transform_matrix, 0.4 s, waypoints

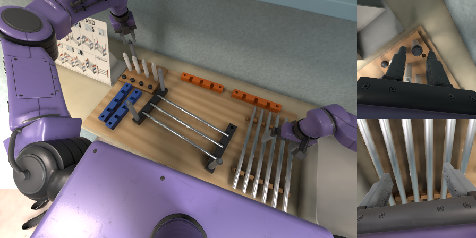R 399 -300 84, 0 0 -100, 0 100 0, 94. L 650 481 181, 20 16 -97, 65 -76 0, 38. Base. Head 20 64. Camera 108 21 636, 41 15 -90, 34 -94 0
right matrix: -1.000 0.002 0.001 0.399 0.002 1.000 0.000 -0.300 -0.001 0.000 -1.000 0.084; gripper: 0.094
left matrix: 0.737 0.646 0.201 0.650 0.624 -0.764 0.165 0.481 0.259 0.004 -0.966 0.181; gripper: 0.038
base: 0.000 0.000 0.000
head: 0.349 1.115

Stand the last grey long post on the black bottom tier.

left matrix: 0.738 0.645 0.199 0.660 0.624 -0.765 0.163 0.489 0.257 0.003 -0.966 0.127
